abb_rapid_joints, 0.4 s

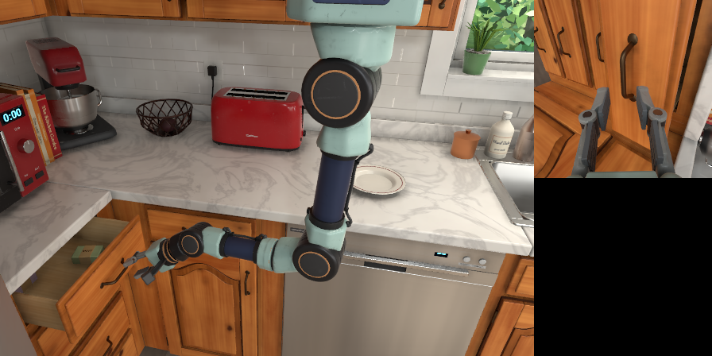R joints 9 -4 90 15 -31 72, 501 -47 74, 83 1 -56, 56 0 83, 32. Torso joints 400. Camera -15 637 800, 19 -85 -50, -98 -22 1
MoveAbsJ [8.9,-3.9,89.7,14.8,-31.3,72.1], vmax, fine, tool0;
g_MoveTo 31.7;
Set_torso [399.6];

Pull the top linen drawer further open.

MoveAbsJ [7.4,2.9,77.2,15.0,-25.5,72.1], vmax, fine, tool0;
